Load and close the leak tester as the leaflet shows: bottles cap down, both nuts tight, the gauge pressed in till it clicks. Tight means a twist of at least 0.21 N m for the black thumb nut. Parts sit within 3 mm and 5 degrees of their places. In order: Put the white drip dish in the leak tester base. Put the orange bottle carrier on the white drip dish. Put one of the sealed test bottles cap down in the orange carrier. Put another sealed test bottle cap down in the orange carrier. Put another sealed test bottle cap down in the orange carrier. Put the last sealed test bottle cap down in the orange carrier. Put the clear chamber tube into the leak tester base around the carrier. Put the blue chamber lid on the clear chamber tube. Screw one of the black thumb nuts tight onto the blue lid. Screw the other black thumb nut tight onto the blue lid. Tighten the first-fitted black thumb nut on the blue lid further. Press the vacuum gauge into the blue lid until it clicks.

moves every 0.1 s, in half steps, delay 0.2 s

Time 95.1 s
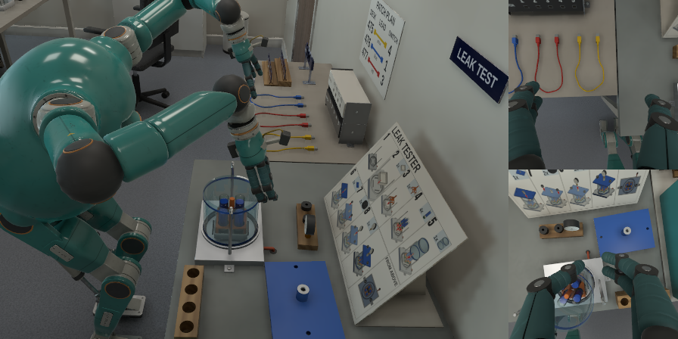C535 R517640430537593498493500400025t500479646i512520647m488520646e446594376 L510640560538593497493500400126t500584640i512417642m488418641e449590626

R509514485500506500500t500493500i500507500m500507500
R520530471500514502500t500492500i500508500m500508500
R531546454500524502500
R541558441502534502500m500503500
R546568433507544510500
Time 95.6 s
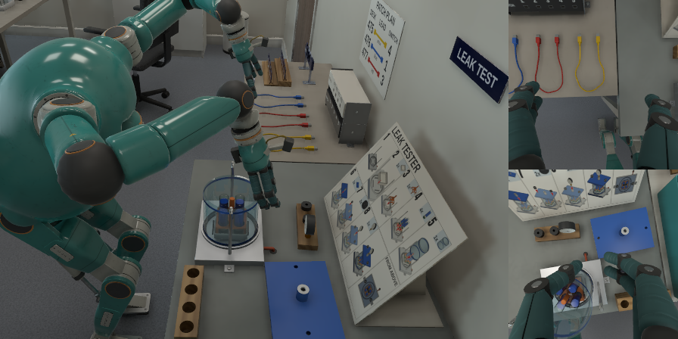C535 R519643427536593496487500401034t500474646i512525647m488525646e446595375 L510640560538593497493500400126t500584640i512417642m488418641e450590626

R550568431511548519500
R550566431514546529500
R546562435516542535500
R539554444516532531500
R529542454511524521500
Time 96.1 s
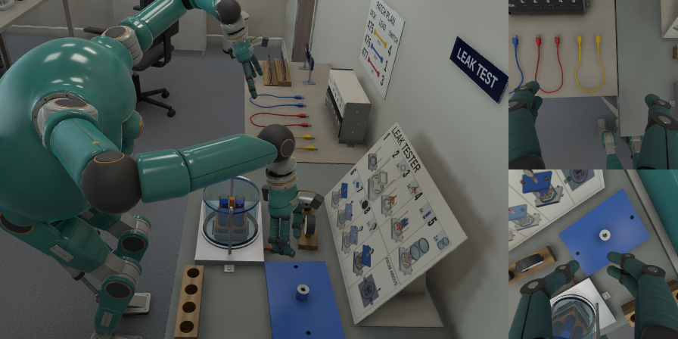C535 R530659411523597491454503411040t500471646i512528647m488528646e455601378 L510640560538593497493500400126t500584640i512417642m488418641e450590626

R518524471505514510500
R509512485502506504500
R506504494
R504502496
R502502498
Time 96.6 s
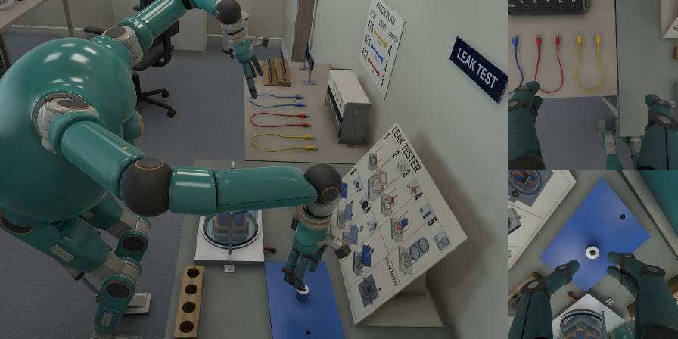C535 R538671399500600500434500425040t500471646i512528647m488528646e465608385 L510640560538593497493500400126t500584640i512417642m488418641e450590626

hold
hold
hold
R502524502500502500500
R504546504500504500500e508512506
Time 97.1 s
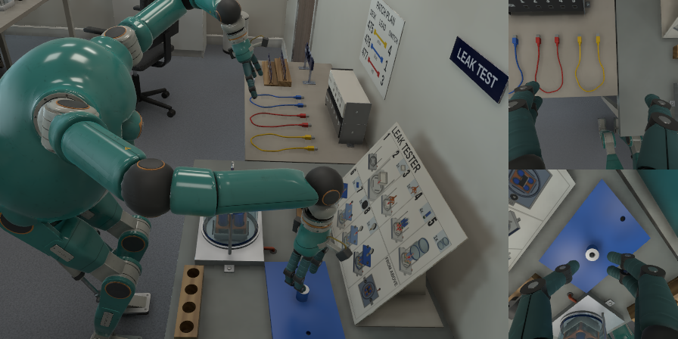C535 R538671399500600500434500425040t500471646i512528647m488528646e465608385 L510640560538593497493500400126t500584640i512417642m488418641e450590626

R502550502
R502542502
R500534500
R500524500
R500514500
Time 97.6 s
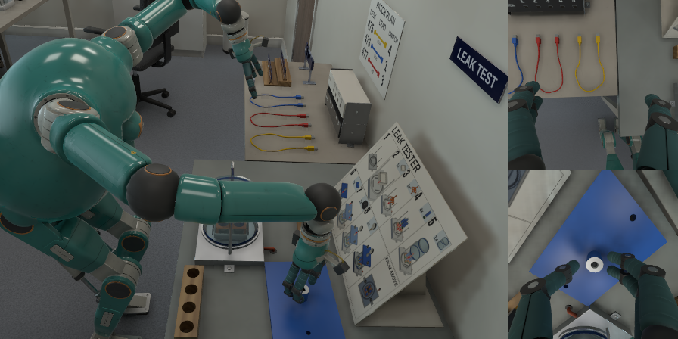C535 R539682400500600500433500426040t500471646i512528647m488528646e466611386 L510640560538593497493500400126t500584640i512417642m488418641e450591626

R500506500
hold
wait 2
Rt500505500i500494500m500495500
hold
Rt500505500
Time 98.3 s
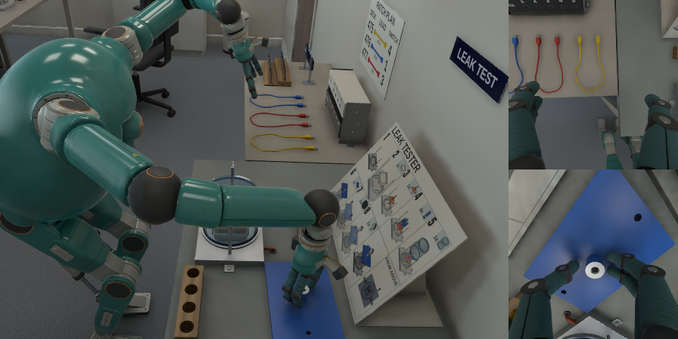C535 R539685399500600500433500426040t500471646i512528647m488528646e467613386 L510640560538593497493500400126t500584640i512417642m488418641e450591626

Rt500505500i500494500m500496500
Rt500505500i500494500m500496500
Rt500505500i500494500m500496500
Rt500505500i500494500m500496500
Rt500505500i500494500m500496500
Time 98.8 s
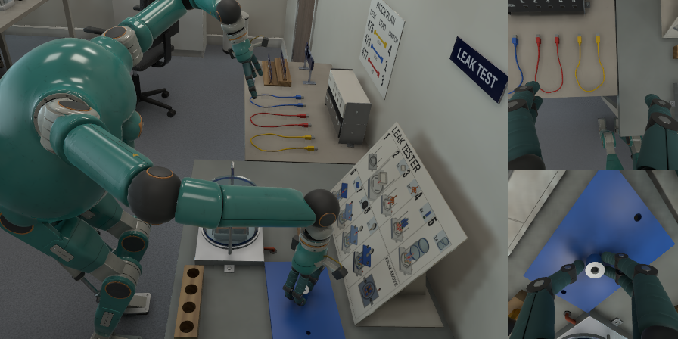C535 R539684399500600500433500426024t500479646i512519647m488521646e467613386 L510640560538593497493500400126t500584640i512417642m488418641e450591626

Rt500501500i500499499m500496500
Rt500504498i500496498m500498499
Rt500512495i500489496m500492497
Rt500520491i500484494m500487495
R498486500t500516493i500487495m500490496
R498460500t500515494m500490497
R498428504t500516493i500486495m500488496
R496404508t500518492i500485494m500487495
R491392515500502500500t500520491i500483493m500485494
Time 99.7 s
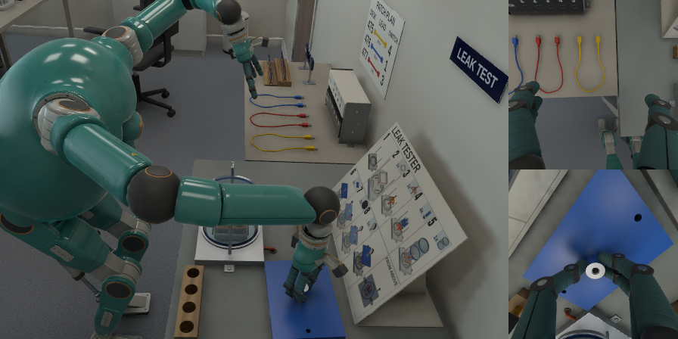C535 R539683399500600500433500426016t500483645i512515647m488517646e466611386 L510640560538593497493500400126t500584640i512417642m488418641e450591626

R483392521m500484494
R476398532
R466404542e484458497
R457418553500502500500e482462495
R448430563e482472493
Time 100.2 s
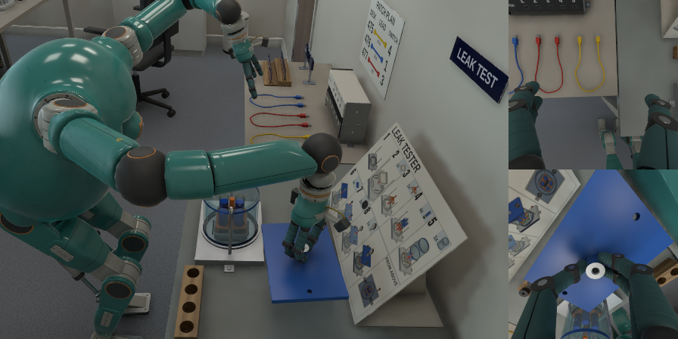C535 R535654404500600500432500426015t500484645i512515647m488517646e463601385 L510640560538593497493500400126t500584640i512417642m488418641e450591626

R442446572e484476495
R438460576
R433472580500502500500
R431480584
R431486584502502502500
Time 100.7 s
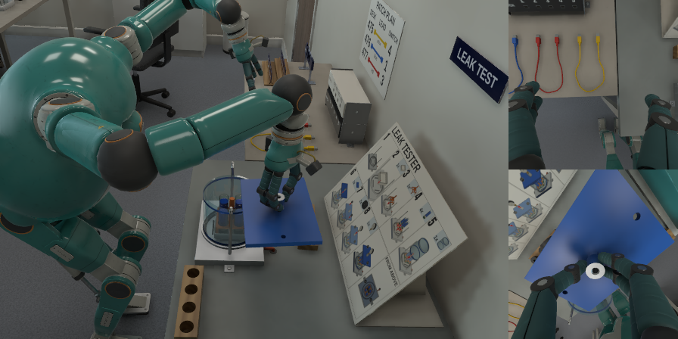C535 R522638420501600500432500427015t500484645i512515647m488517646e458593383 L510640560538593497493500400126t500584640i512417642m488418641e450590626

R433494584
R440506576
R450522563502500500500e511494511
R466526540
R485520517
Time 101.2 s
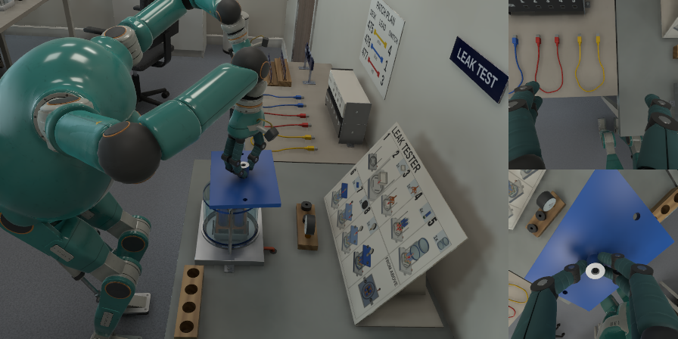C535 R503634442500600499431500428015t500484645i512515646m488517646e459591385 L510640560538593497493500400126t500584640i512417642m488418641e450590626

R496514504
R500508502
hold
hold
hold
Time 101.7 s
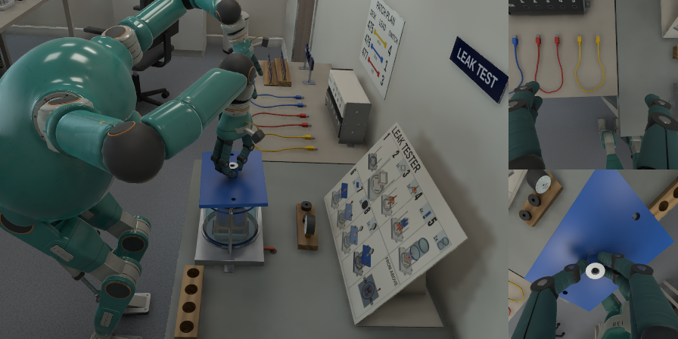C535 R497641450500600500431500428015t500484645i512515646m488517646e460591386 L510640560538593497493500400126t500584640i512417642m488418641e450590626

hold
R500500498500504504500
R500500498500506506500
R500500498500504504500
R500498498500504502500
hold
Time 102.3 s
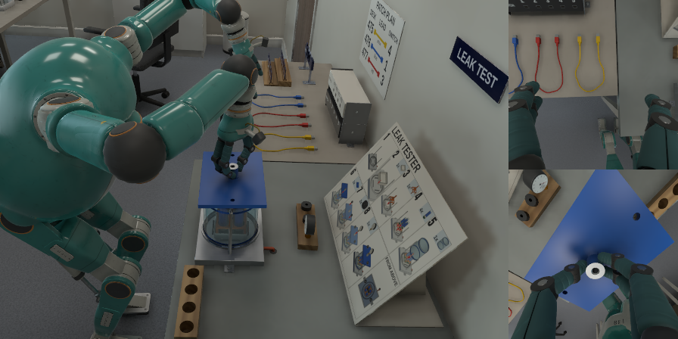C535 R497641450498600500429499430015t500484645i512515646m488517646e460592386 L510640560538593497493500400126t500584640i512417642m488418641e450590626

R500498500
R500498500500500502500
hold
hold
R498500502
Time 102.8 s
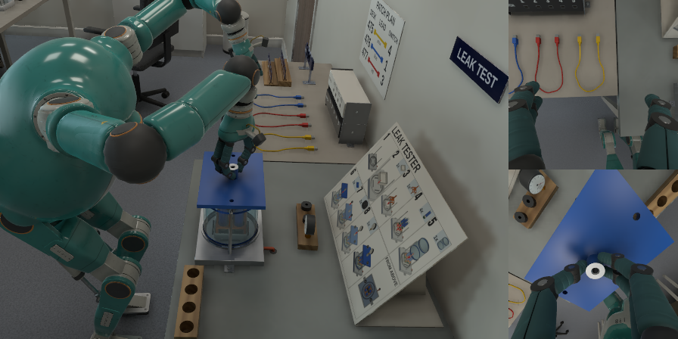C535 R497641449496600501428498431015t500484645i512515646m488517646e460592386 L510640560538593497493500400126t500584640i512417642m488418641e450590626

R498504502i500484494m500483493
R500508502
R500508500
R498508500
R498508500
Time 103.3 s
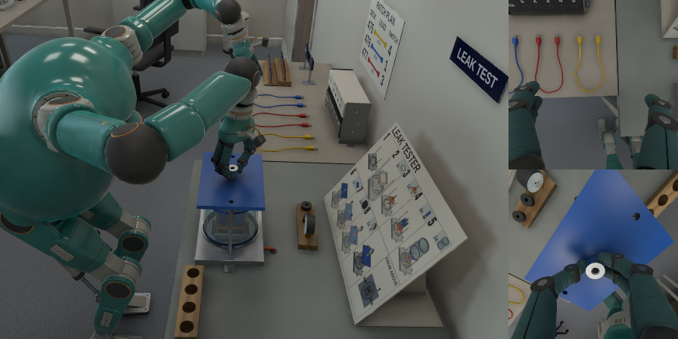C535 R497642450496600501428498431015t500484645i512515647m488517646e461592386 L510640560538593497493500400126t500584640i512417642m488418641e450590626

R500508500
R500506500
R500506500
R500508500
R500508500
